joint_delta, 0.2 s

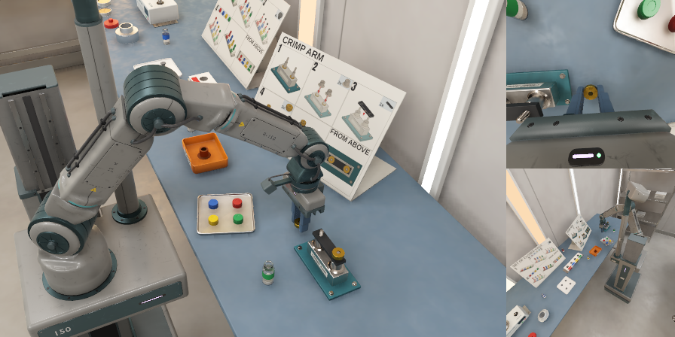R joints -60 31 22 99 -14 53 -4, 181 501 33, 0 -1 -100, -100 -4 0, 24. Torso joints 445. Base. Camera 903 47 929, -69 32 -65, 41 91 0

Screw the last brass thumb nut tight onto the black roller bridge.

R552487566479479548253476 B500500500
